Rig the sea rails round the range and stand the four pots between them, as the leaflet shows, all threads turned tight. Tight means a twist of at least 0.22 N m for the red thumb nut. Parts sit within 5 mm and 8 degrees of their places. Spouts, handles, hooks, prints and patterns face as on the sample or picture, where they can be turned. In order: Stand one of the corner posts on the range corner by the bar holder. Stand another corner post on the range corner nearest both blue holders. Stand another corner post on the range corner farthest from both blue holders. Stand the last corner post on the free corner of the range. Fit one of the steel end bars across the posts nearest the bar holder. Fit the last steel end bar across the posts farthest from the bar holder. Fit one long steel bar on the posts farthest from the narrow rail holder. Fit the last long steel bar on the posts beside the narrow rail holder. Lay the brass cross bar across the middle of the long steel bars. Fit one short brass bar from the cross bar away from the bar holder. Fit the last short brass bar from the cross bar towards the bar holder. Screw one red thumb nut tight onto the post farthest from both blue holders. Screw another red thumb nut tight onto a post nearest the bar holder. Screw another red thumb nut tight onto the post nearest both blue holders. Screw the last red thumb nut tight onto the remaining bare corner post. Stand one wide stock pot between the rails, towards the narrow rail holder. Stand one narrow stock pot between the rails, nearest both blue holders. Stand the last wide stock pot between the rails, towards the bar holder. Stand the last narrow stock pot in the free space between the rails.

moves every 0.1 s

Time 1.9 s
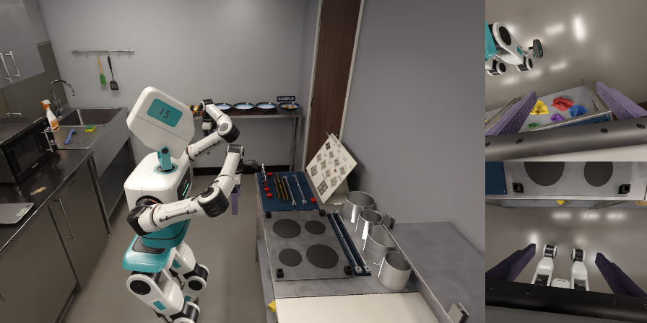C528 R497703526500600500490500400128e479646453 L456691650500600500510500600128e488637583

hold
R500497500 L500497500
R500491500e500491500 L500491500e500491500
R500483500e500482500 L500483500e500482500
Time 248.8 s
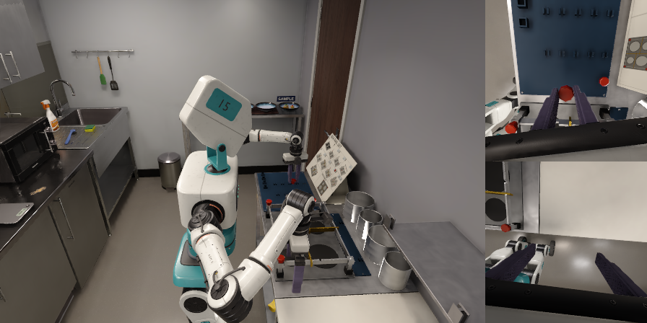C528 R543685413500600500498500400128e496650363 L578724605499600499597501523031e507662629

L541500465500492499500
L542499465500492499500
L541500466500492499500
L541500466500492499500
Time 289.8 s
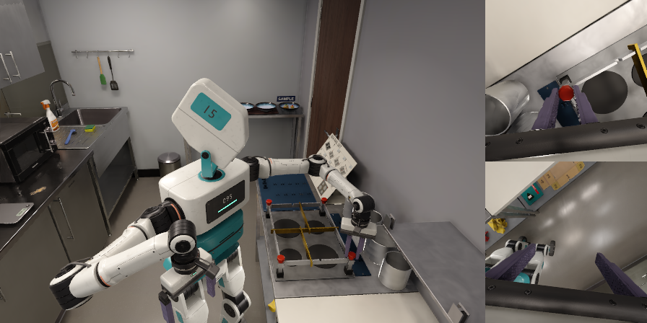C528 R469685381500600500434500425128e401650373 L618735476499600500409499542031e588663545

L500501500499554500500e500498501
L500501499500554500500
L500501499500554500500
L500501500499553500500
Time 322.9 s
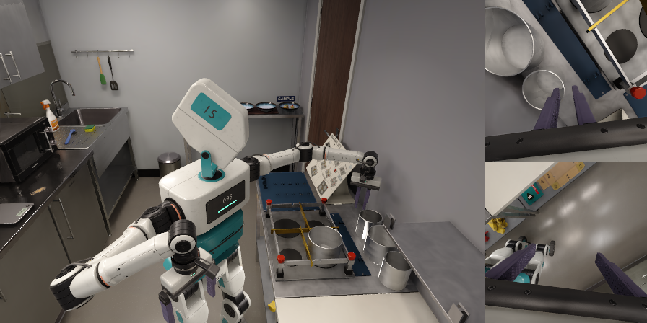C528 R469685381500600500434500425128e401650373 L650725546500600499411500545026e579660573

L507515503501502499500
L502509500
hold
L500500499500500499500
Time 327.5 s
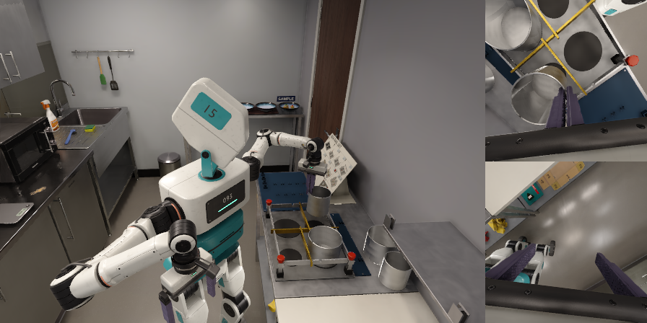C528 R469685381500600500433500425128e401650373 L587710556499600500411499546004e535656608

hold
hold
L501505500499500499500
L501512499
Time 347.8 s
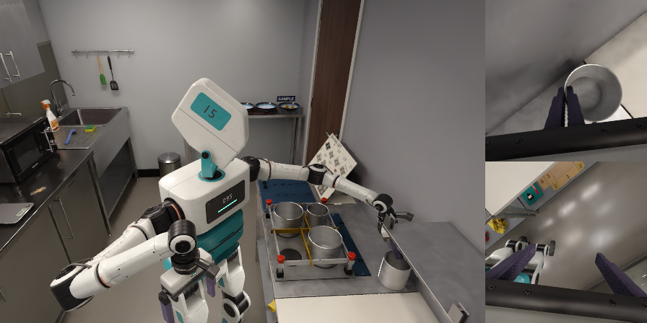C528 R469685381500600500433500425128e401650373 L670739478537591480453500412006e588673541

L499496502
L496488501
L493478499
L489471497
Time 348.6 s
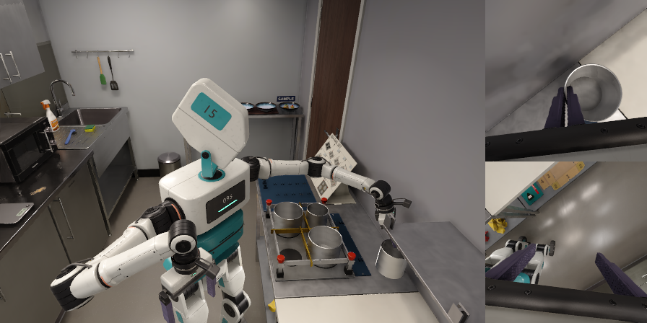C528 R469685381500600500434500425128e401650373 L664723479537591481453501412006e588666548

L489471498499506500500
L489471498499512500500
L487472498499516501500
L486473498499518501500
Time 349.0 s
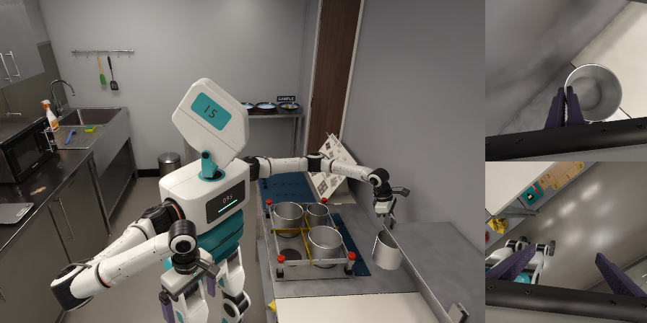C528 R469685381500600500434500425128e401650373 L658709478533591475439500421005e587662551

L483476498500519500500
L478482500500518500500
L473489501499518500500
L470494501499518500500
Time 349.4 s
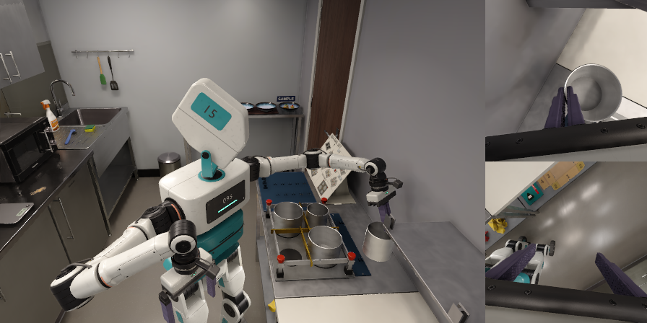C528 R469685381500600500434500425128e401650373 L648701478525591466419501441005e586661556

L467498502499518501500e495499519
L466499502500519501500e493498519
L466499503500519501500
L466500503500518501500
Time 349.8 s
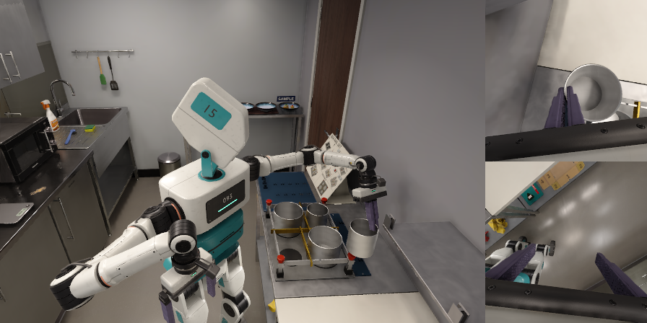C528 R469685381500600500433500425128e401650373 L634701479514591461406501467005e583661565

L467499503499518501500
L466498503499518501500
L466499504500518501500
L466500504500519501500
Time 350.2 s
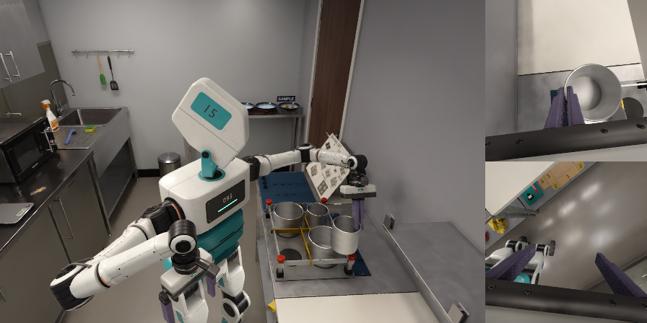C528 R469685381500600500433500425128e401650373 L619701480503591458400501495005e580661570

L466499503500519501500
L466498504500518501500
L466499504500518501500
L467499505500518501500
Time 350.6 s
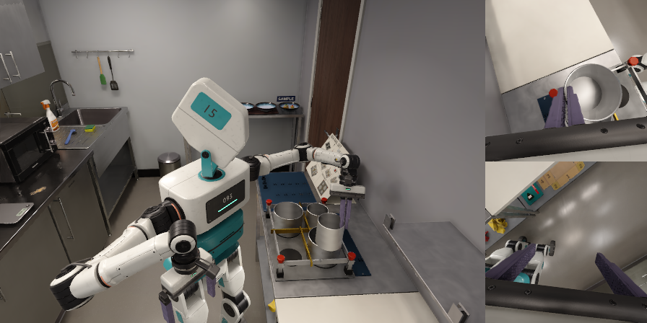C528 R469685381500600500433500425128e401650373 L604701481491591459403501524005e578661574

L467499505500519501500
L466499504500519501500
L466499504500518501500
L466499505501518501500
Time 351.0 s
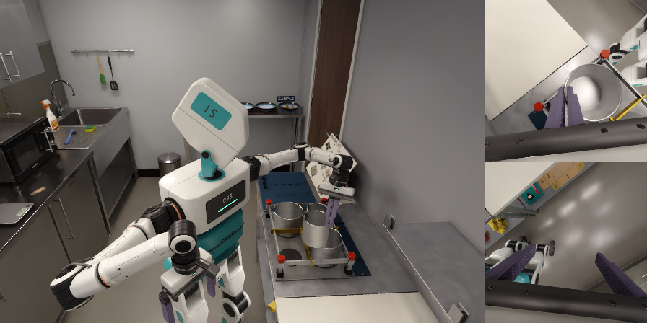C528 R469685381500600500434500425128e401650373 L589701483479591463414501550005e577661575

L467499506501518501500
L467499505500519501500
L468500505500519501500
L469501505500518501500
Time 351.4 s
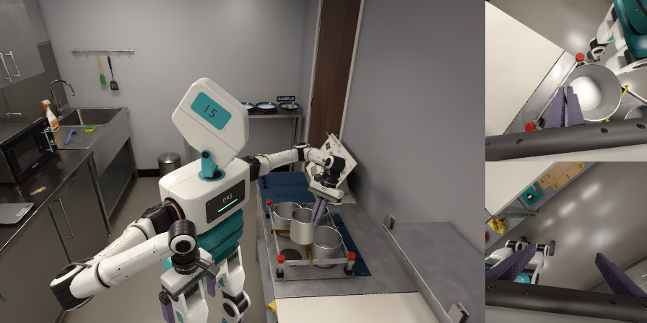C528 R469685381500600500434500425128e401650373 L576701485471591470429501571005e578662575

L473505505501516501500
L479511504501512501500
L486515502500507501500
L494516501
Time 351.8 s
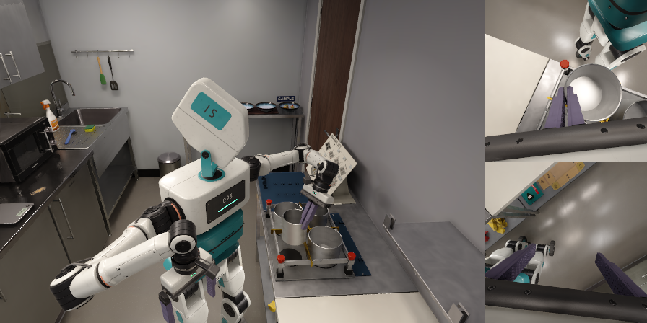C528 R469685381500600500434500425128e401650373 L564706487464591477447500585006e578663574

L498512501
L500505501
hold
L500499500
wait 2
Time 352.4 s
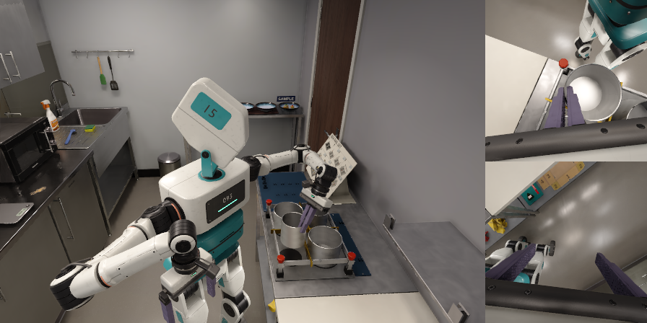C528 R469685381500600500434500425128e401650373 L564709487464591477447500585006e577663575

L500499500501500501500
hold
hold
L499499500501500500500
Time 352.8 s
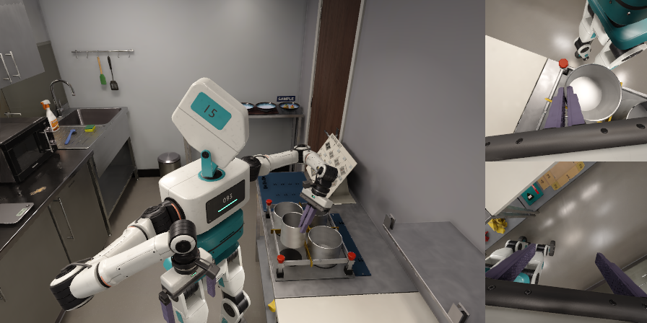C528 R469685381500600500434500425128e401650373 L564709487464590478447500585006e578664575

hold
hold
L499505501
L499512502
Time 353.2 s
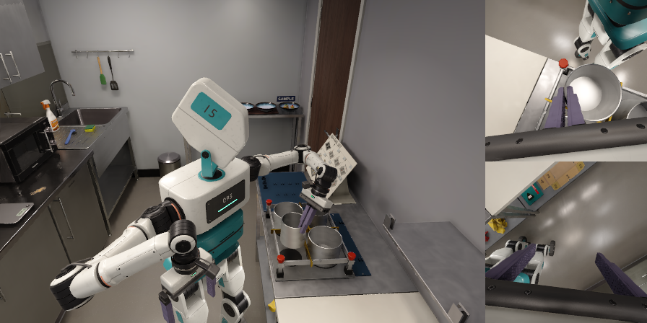C528 R469685381500600500434500425128e401650373 L564709487464591478447500585006e578664575

L499518502
L500522502501500500500e499500502
L500526501
L500528500
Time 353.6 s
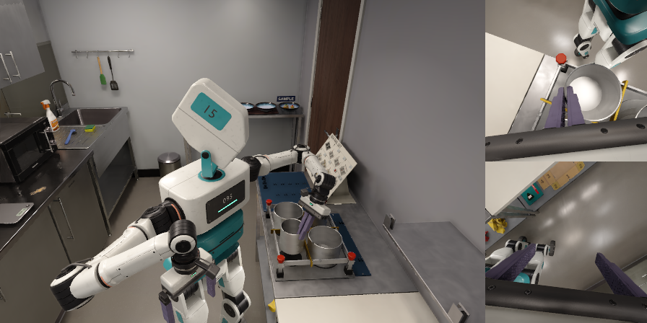C528 R469686381500600500434500425128e401650373 L563720487464591478447500585006e577665576

L499529500
L500526500
L500519501
L500512501
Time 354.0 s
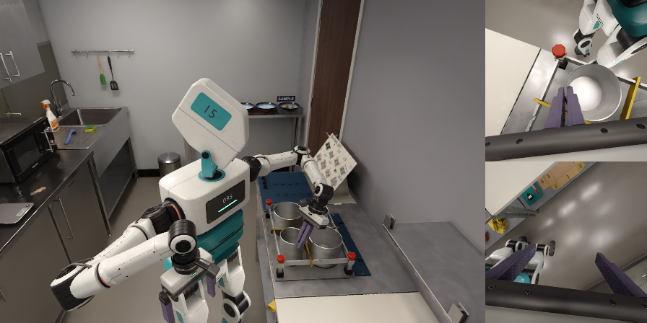C528 R469685381500600500434500425128e401650373 L563732487464591478447499585006e576667576

L500508500
L500506500
L500503500
hold
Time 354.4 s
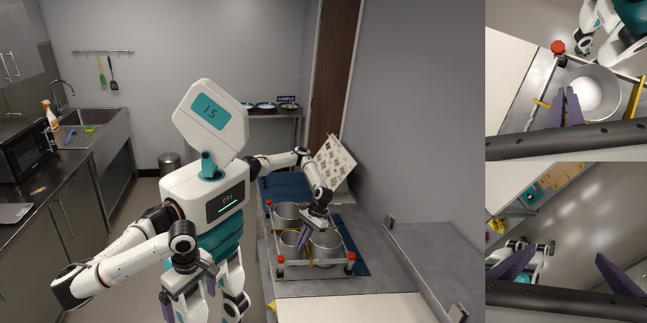C528 R469685381500600500434500425128e401650373 L563735487464591478447499585006e577668576

hold
L500500501500500500520
hold
hold
hold
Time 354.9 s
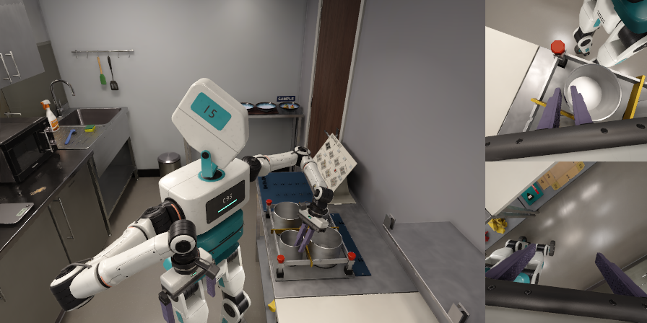C528 R469685381500600500434500425128e401650373 L563735488464591478447499585026e576668576

L500499500
L499492500
L499483499
L500475499
